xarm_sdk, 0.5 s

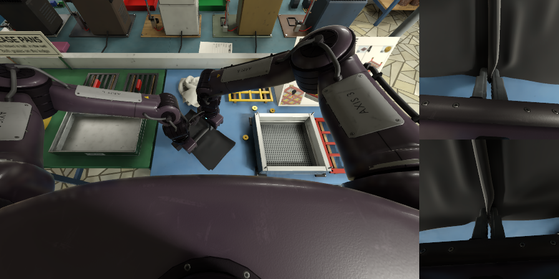R 486 2 14, 1 0 -100, 68 73 0, 4. L 380 101 15, 7 -6 -100, -69 -73 0, 7. Base. Camera 115 2 667, 42 0 -91, 1 -100 0
right.set_servo_cartesian([485.8, 1.8, 14.0, 179.8, 0.3, 136.8])
right.set_gripper_position(32)
left.set_servo_cartesian([379.8, 100.6, 14.6, -179.9, -5.2, -43.3])
left.set_gripper_position(51)
base.move(0.0, 0.0, 0.0)

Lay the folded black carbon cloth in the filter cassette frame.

right.set_servo_cartesian([485.4, 0.6, 14.5, 180.3, -0.1, 136.8])
right.set_gripper_position(0)
left.set_servo_cartesian([378.1, 101.5, 15.3, -180.0, -4.8, -43.3])
left.set_gripper_position(57)
base.move(0.0, -0.2, 0.0)
